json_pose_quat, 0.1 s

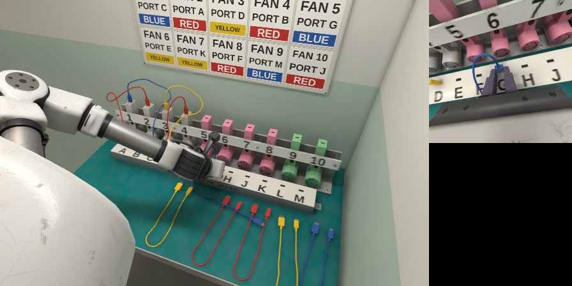R 760 1 56, 71 3 -71, 4 -100 -1, 16. Base. Camera 185 -260 691, 69 31 -65, 40 -92 -1
{"arm": {"position": [0.760, 0.001, 0.056], "rotation": [0.011, -0.924, -0.018, -0.383], "gripper": 0.016}, "base": [0.000, 0.000, 0.000]}

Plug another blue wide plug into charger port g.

{"arm": {"position": [0.760, 0.001, 0.057], "rotation": [0.010, -0.924, -0.018, -0.383], "gripper": 0.030}}
